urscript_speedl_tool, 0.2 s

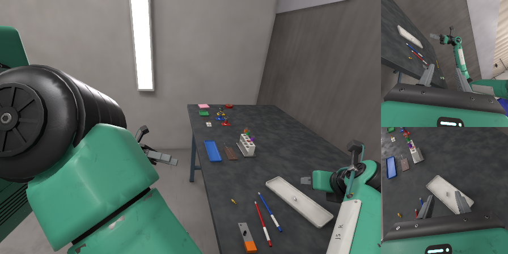R 390 376 407, 13 67 73, 98 1 -19, 51. L -47 355 465, 93 -6 -37, -30 -72 -63, 49. Camera 517, 2 45 89, 100 -5 0

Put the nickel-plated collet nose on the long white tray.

halt
